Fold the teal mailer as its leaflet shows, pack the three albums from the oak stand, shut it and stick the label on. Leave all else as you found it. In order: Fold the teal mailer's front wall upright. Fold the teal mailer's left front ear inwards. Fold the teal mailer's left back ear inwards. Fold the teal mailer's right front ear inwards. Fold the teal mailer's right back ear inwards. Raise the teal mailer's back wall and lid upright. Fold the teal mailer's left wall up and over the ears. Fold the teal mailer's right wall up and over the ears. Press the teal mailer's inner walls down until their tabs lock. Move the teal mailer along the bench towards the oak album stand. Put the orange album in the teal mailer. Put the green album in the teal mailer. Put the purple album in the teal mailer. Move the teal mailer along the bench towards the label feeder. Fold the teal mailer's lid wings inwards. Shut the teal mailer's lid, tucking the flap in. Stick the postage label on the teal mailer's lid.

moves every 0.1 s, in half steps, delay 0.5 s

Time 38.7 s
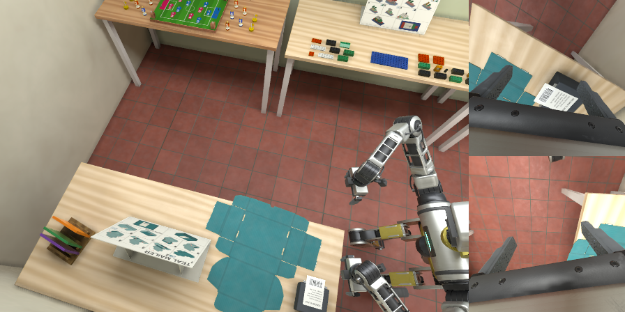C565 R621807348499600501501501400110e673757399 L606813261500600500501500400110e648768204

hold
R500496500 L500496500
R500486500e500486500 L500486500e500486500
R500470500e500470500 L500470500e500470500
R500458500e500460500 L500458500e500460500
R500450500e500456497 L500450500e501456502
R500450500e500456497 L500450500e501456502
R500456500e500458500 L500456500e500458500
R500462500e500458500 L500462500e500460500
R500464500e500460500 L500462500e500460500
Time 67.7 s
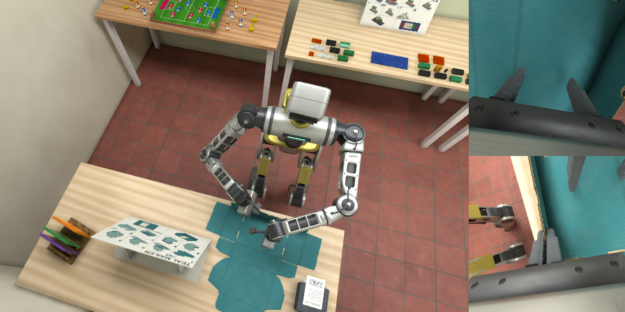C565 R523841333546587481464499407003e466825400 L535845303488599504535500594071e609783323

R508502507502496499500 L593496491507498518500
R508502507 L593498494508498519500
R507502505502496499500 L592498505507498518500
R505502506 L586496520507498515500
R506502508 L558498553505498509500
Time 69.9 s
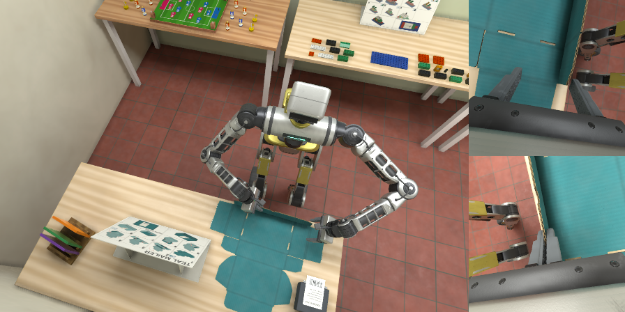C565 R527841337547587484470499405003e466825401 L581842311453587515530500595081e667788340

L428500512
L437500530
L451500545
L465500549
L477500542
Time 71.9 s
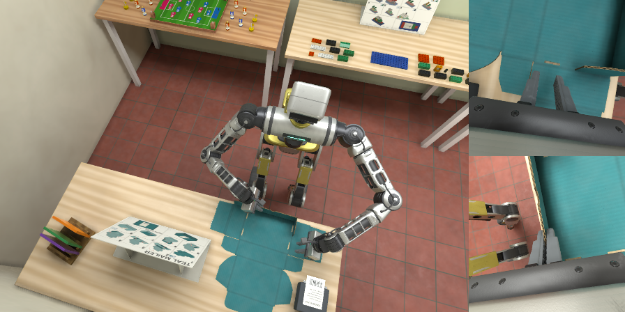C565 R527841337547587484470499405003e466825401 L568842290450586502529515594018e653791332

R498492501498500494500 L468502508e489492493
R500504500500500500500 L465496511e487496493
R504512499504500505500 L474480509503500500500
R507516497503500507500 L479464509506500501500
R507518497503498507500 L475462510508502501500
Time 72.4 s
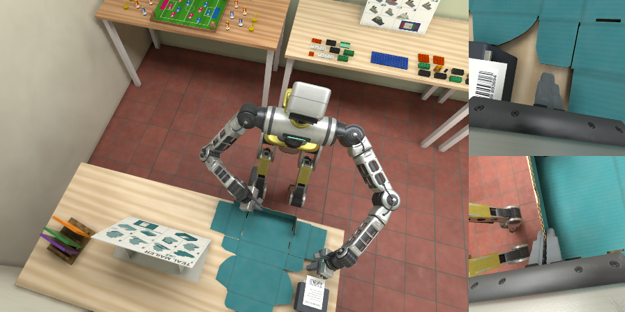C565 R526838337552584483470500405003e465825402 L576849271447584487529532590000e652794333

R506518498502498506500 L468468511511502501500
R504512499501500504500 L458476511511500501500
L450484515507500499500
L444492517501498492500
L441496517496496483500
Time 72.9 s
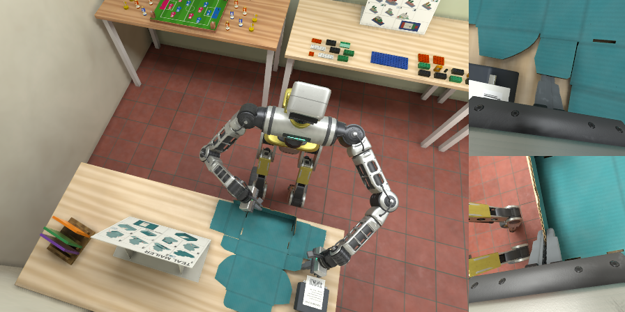C565 R526839337550585484470500405003e465825402 L569845273447584488528531591000e649792331

R498502501 L440508518492494478500
L443520518493494475500
L451532516493494475500
R500502500 L459536513491494476500
L472532510494494479500
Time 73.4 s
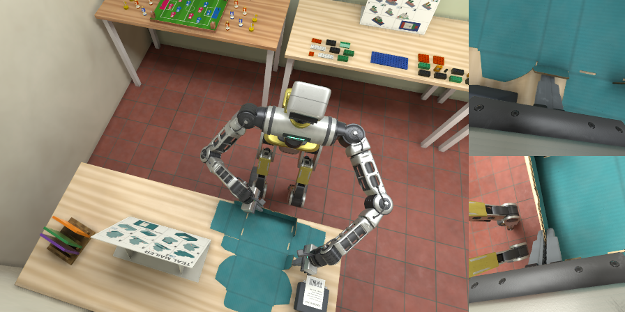C565 R527841337548586484469499405003e466825401 L556839277450587493529524593000e638788326

L482524507496496485500
L491514502
L497506500499500498500
L500502500
hold
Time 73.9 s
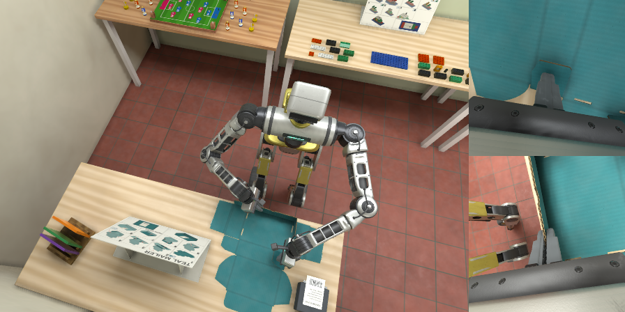C565 R527841337548586484469499405003e466825401 L543845281470594485529524593000e623786323

hold
L513484500504500502500
L528462500507500505500
L554454510509502508500
L578460527513502510500
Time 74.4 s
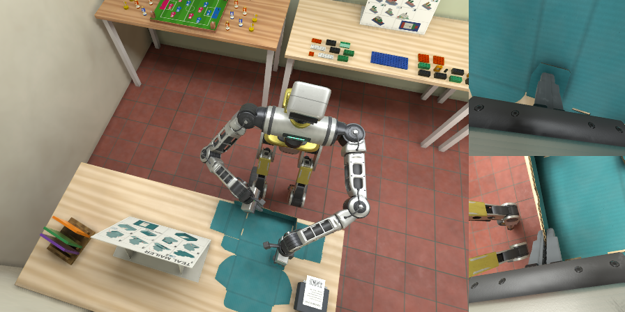C565 R527841337548586484469499405003e466825401 L541849282476596482529525592000e618787323

L593474535516502510500
L597492540516502510500
L598508539514502511500
L599518536514502511500
L599522533516502510500
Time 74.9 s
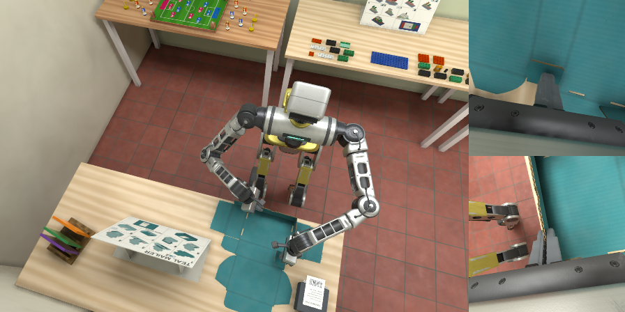C565 R527841337548586484469499405003e466825401 L550841284472595488529521593000e626784323

L599524533515502509500
L599524533513502510500
L598524532514502511500
R498494501500498497500 L591522529513502510500
R496482501500498490500 L581520527512502508500
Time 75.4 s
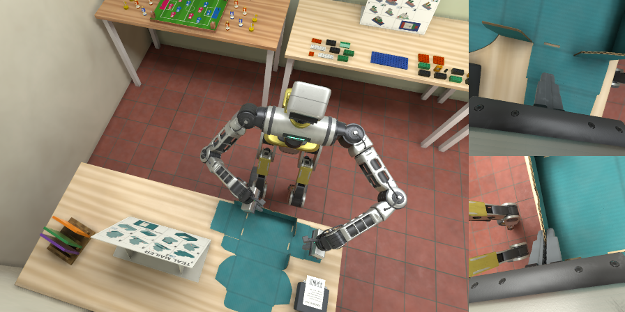C565 R527841337548586484469499405003e466825401 L576841294462593501529511595000e654785331

R494474502496500485500 L544516519
R494476502496500485500 L502514512
L470510511e490500488
R502500499502500499500 L459504513
R504512499502500506500 L460484511
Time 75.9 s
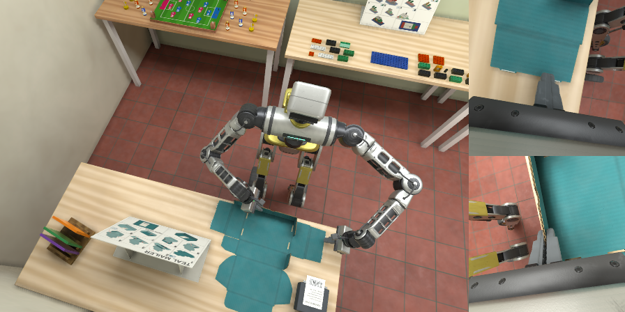C565 R527840337550585484470500405003e465825402 L604848303453587514530501595000e676786349

R506520498503500510500 L465464511
R510520497503500507500 L462448513501502502500
R509518495504500505500 L457440514
R506512498503500503500 L452440521
L450446527
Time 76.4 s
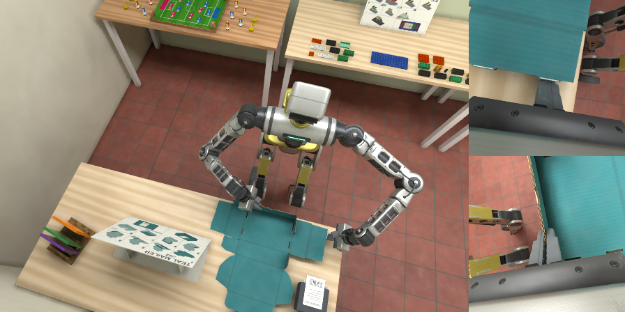C565 R526838338552584483470499405003e464824403 L599849306453587514530500595000e675786348

L469466548
L494492569
L519504567
L524506558
L500498538
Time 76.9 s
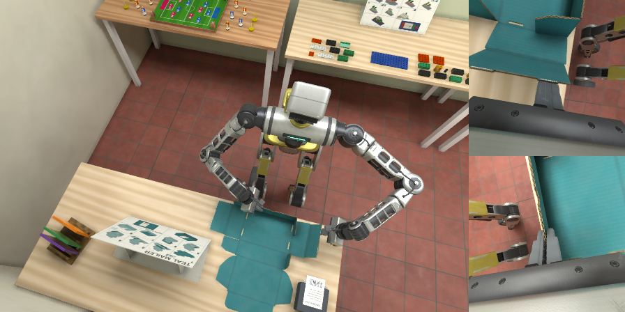C565 R527841337548586485471499404003e466825401 L589835309453587514530501595000e673783345

L470488520
L449482510
L445482508500500500520e466500461
L430486500500500497500
L410492491499500493533
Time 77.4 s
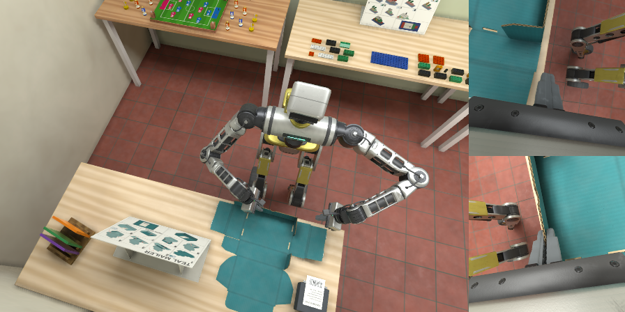C565 R527841337548586485470499404003e466825401 L590833325453587515530500595000e679781351

L404508493497500490500
L412524502496500488496
L433550506496498488500
L455572508496498488494
L471578508496500488500
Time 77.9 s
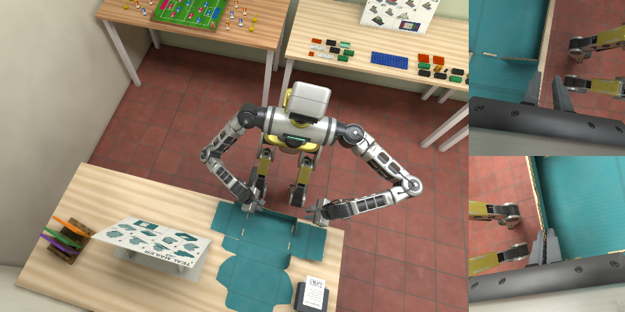C565 R527841337548586485470500405003e466825401 L571829327455588515531500595036e666783338

L474572509495500491495
L481550505
L493526501499500498500
L500510500
hold
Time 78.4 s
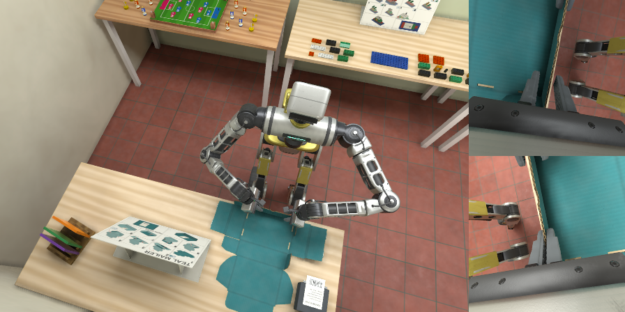C565 R527841337548586485470500404003e466825400 L555843328466593511530500595026e646789328

hold
L500500500500500500479
hold
hold
hold
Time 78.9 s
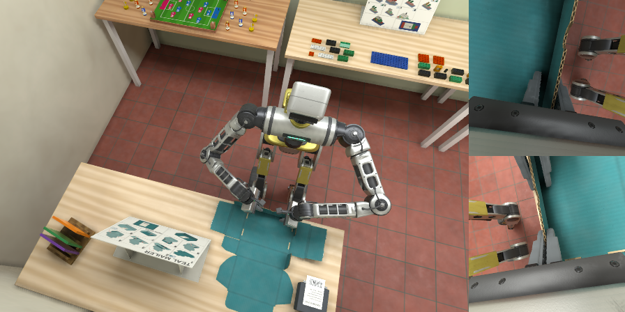C565 R527841337548586485470500404003e466825400 L552851329468594510530500595021e642792328

hold
hold
R500502503500498500527
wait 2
L500502500
R487500500500500500515e499500506
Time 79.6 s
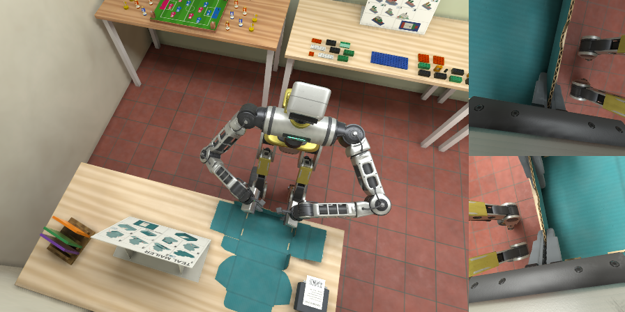C565 R527841337548586484470499405003e466825400 L552851329468594510530501595003e642792328

R454500501e484492521
R420502503500500500519e465480536
R400504504e457472545
R394504503500500500516e458470544
R397504503e465470539
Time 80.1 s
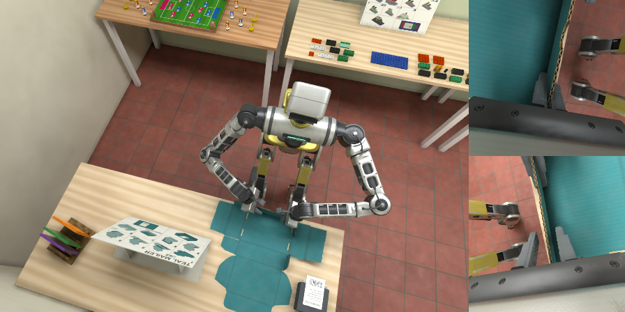C565 R526842337548586485470499405045e466825401 L552851329468594509530501595003e642792328

R415502494
R453500471
R488500448
R511502434
R527500432
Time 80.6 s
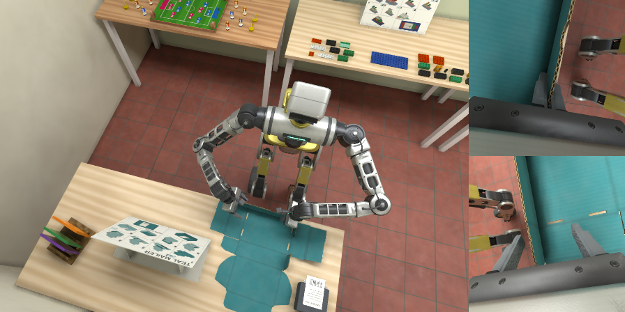C565 R503842338548586485470499405080e457820410 L552851329468594509530501595003e642792328

R545500438
R560500454500502500500
R568500476
R569500496e530518480
R564500512
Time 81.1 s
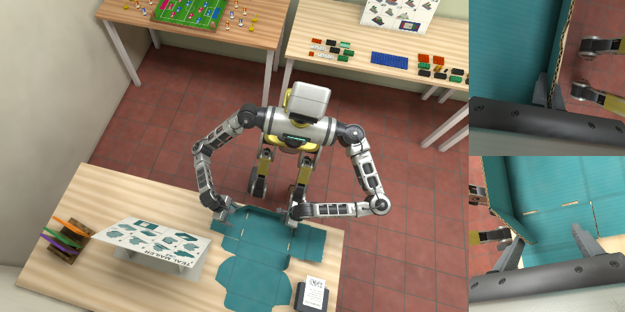C565 R497843325548587485471500404080e458817401 L552851329468594509530501595003e642792328

R553500521
R536500522
R521500516
hold
R493502495
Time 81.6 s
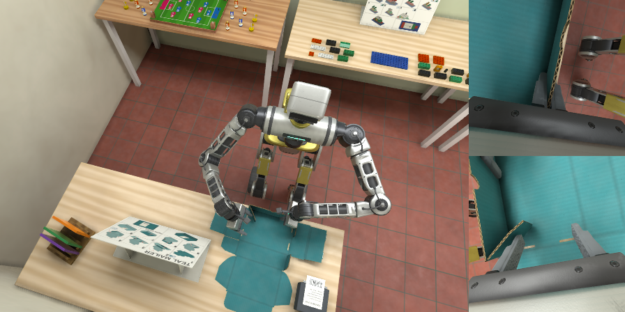C565 R514843320548587485470500405080e466821392 L552851329468594509530501595003e642792328

R468502477
R443500464498500501482
R421498469491500502500
R409498476485500504475
R403500476484500505500e474486521
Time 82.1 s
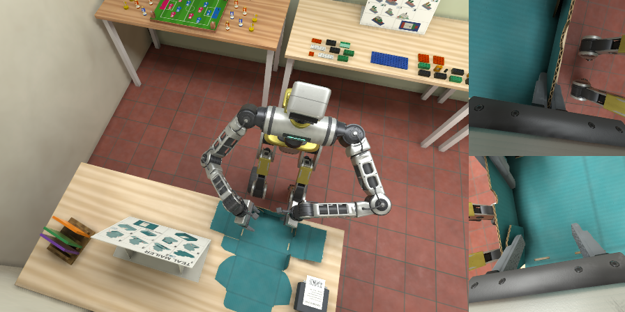C565 R519842323548587485470500405079e467822393 L552851329468594509530501595003e642792328

R402508468484500505478e481488515
R406518460484500505500e488490504
R414524454484500505482 L500496500503500503500
R425528452484502505500 L502486499503500507500
R447524460488502504500 L502478499504500512500
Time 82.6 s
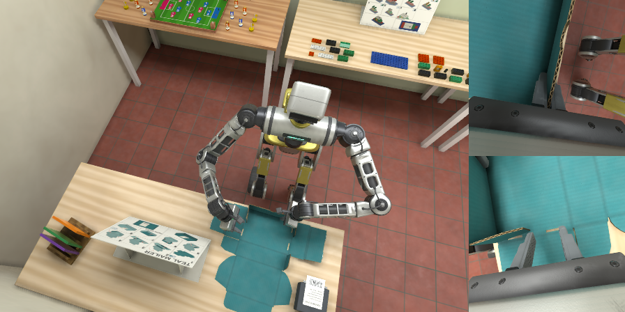C565 R500842316546586479470492405040e462818394 L552851329468594509530501595003e642792328

R484516477494500502500 L502478499504500512500
R516508487 L500484500505500509500
R531502490 L500494500503500503500e504492499
R532492489 L498506501500500497500
R525474490 L498516501499500493500
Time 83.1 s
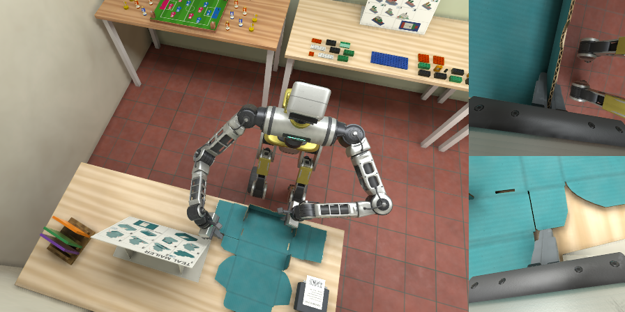C565 R476848304542584466471477407000e460815393 L553848329463592511530501595003e645792329

R522462492500500500500 L497518503498502491500
R526462491 L498520501498502491500
R534470488 L498516501498502491500
R543478483
R549486481501500504500
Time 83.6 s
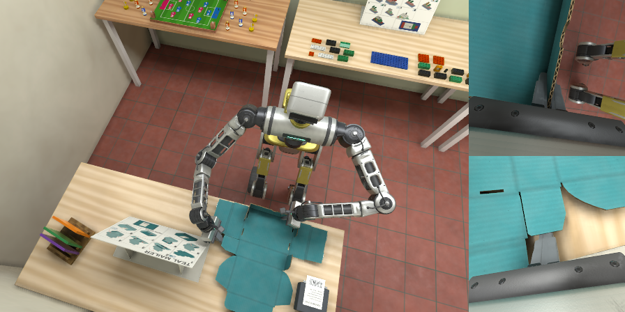C565 R482847301541584465471476407000e462815390 L553848329463592511529500596003e645791329

R556492480504502512500
R560500482507504518500e534498462
R560512482506506523500e539500463
R556524483507508525500e541500462 L500502500
R548532487507508525500
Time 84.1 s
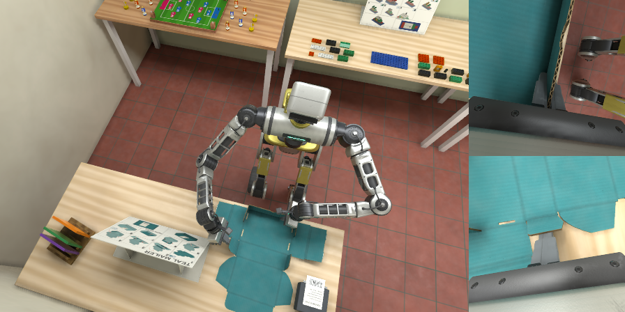C565 R491840297540585465471476407000e464814385 L552851329468594510529500596003e642791328

R538536490506506523500
R525530493505504519500
R515522496504502512500 L498502501
R506512498502502506500 L498506501
R496496501501502504530 L498512501
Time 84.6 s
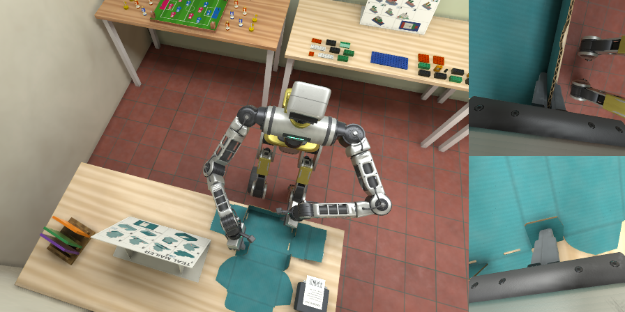C565 R507844292519593469471476408000e474813375 L552851329468594510530500596003e642791328

R481476505502502506500 L500516500
R468468511503502510540 L500520500
R459478516500504516540
R457494517497504518540
R461510516497504518522
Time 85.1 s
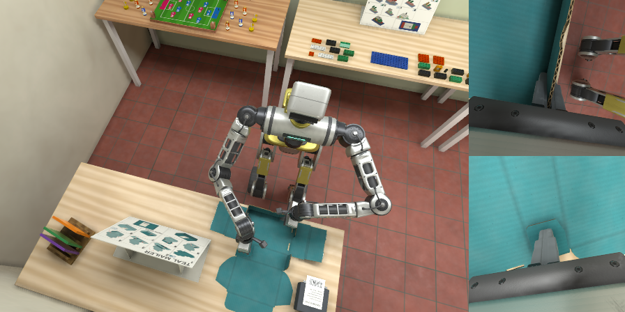C565 R510848291508596472471475408009e479812371 L552851329468594509530501596003e642791328

R471514515497504513500
R488508520499502506500
R500496523504500502500
R507482525510500497497
R510472531516500495500e490476490 L500520500
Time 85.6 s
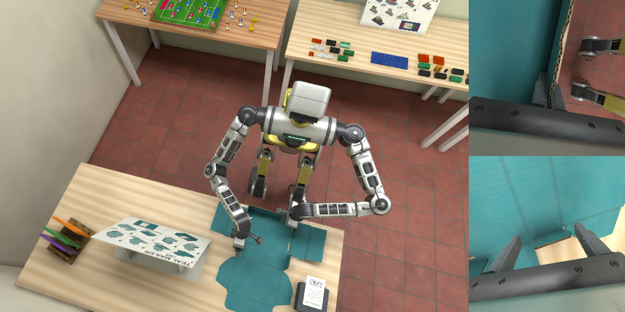C565 R500844296494595471471470409092e473810374 L552851329467594509530501595003e642792328

R511466540521500494494e487470490
R512466544521498494491e485472491
R513474548522498492500e485472494
R515482550525500493495e485474497
R514492553525500493500e486476499
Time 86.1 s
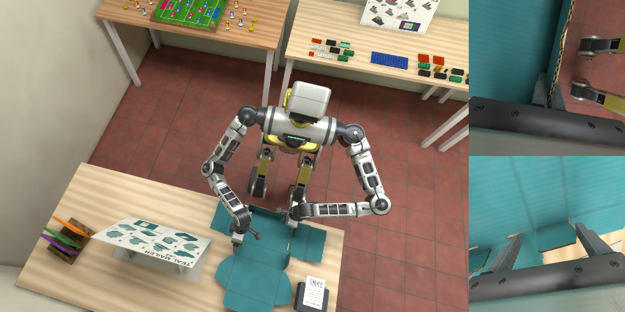C565 R499842301492596474471473408090e471810376 L552851329467594510531501595003e642792328

R515504550522498492495e484482503
R514516546516500495500e482488509
R511526540e483494514
R509530534507500499500e486498514
R505530525e490502510
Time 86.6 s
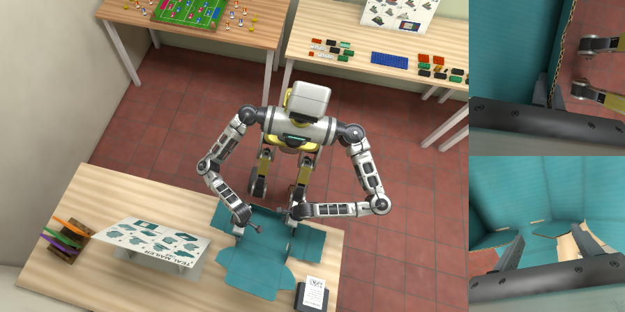C565 R502833312497600491470491405079e466803374 L553851329468594511532501595003e642791328

R502524512
hold
hold
R500520503 L499514496502494499527
R499520506e497496503 L499504496
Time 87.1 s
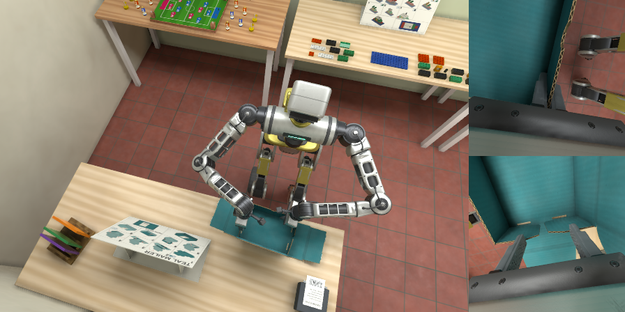C565 R506835323499600497470497405073e461799377 L553851329467594510532501595003e642792328

Re496492501 L504488492506488501500
L509470492510480502500
L517452492513474503500
L521440491515470503500
L521436491515468503500
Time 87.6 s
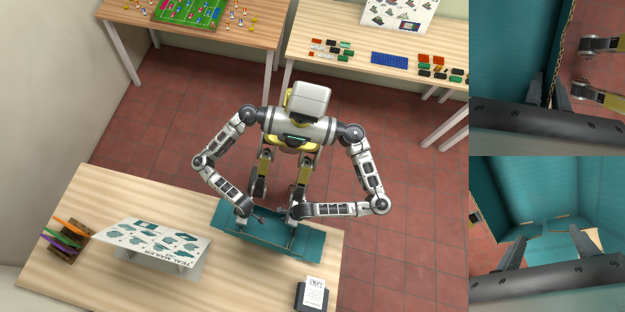C565 R506835323499600498470497405073e460798377 L553851329468594510531500595030e642792328

L522438490515466503500
L524448485517466502500
L529458479518468503494
L537478470517468505500
L547496462515468503495
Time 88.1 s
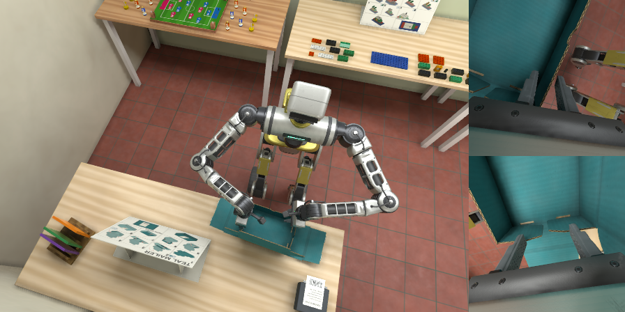C565 R506835324500600498470498405073e460797377 L557838327462592512507490599030e649787329

L551504458517468502500
L552506456517468502495
L552508453515468503500
L550508454515468503495
L550506454515466503500
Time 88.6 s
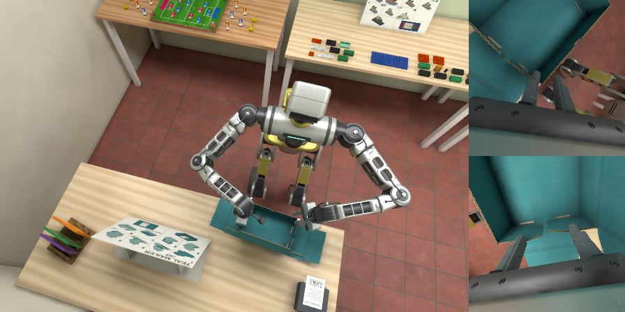C565 R506835324500600498470498405073e460797377 L565828322456589513480476595019e658784333

L552508456515466503500
L553508454515468503500
L550508454515468503492
L550514457517468502500
L547520462517468502500
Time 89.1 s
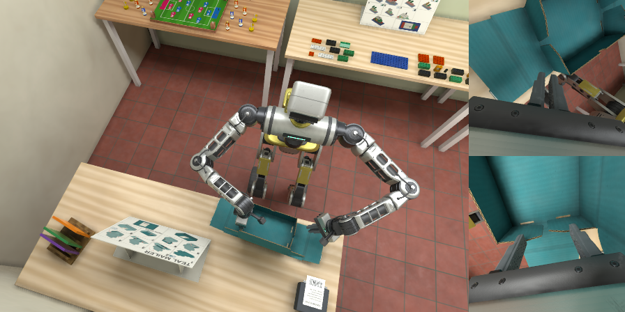C565 R506835324500600498470498405073e460797377 L581830309449585512451460577008e669783342

L542534469515468503500e514498514
L538546477515468503500
L533550481515470503500
L526548487513474503500
L505540496507484502500
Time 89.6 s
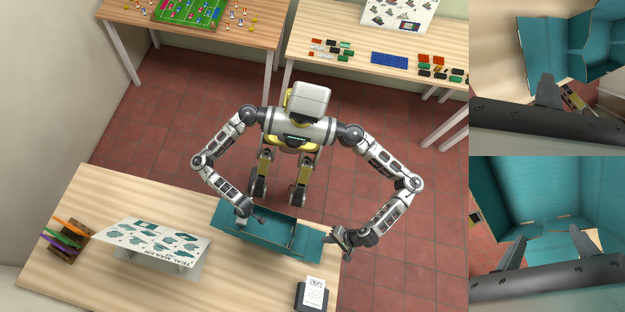C565 R506835324500600498470498405073e460797377 L594832298444582509434449555000e674783346

L481534505
L460526511
L453514515500500500512
L463490512502500506500
L478466508506500513534
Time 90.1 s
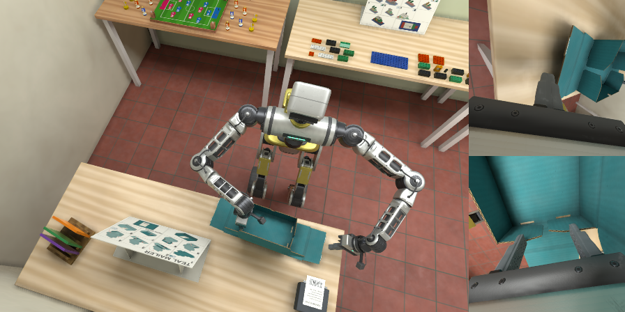C565 R506835324500600498470498405073e460797377 L603844293440580504424441528000e676785349

L478460505507500518500
L471466503505502516526
L469472500504500512500
L457476504503500507500
L445474511
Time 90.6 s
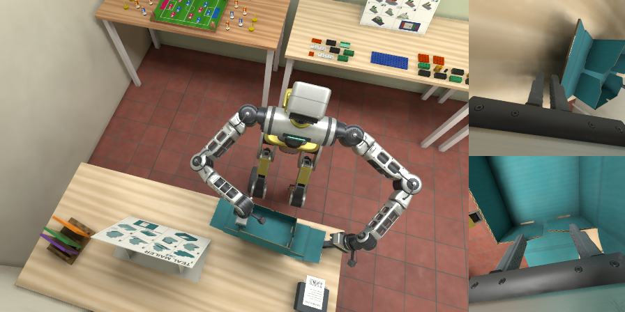C565 R506835324499600498470498405073e460797377 L594846296437578504426438526026e674787347

L437472518
L437476520499500498500
L435484522499500496500
L435494522497500490500
L437504520496500488500
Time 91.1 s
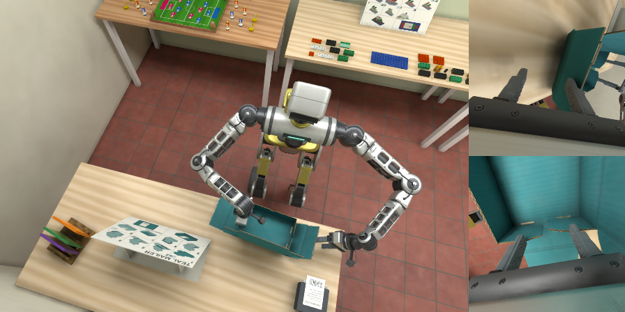C565 R506835324499600498470498405073e460797377 L587837297429570507433429524065e674787347

L443510518496500488500
L449516516496500485500
L451514516493500482500
L456514515491500476496e445482464
L474522509490500469500e444478466
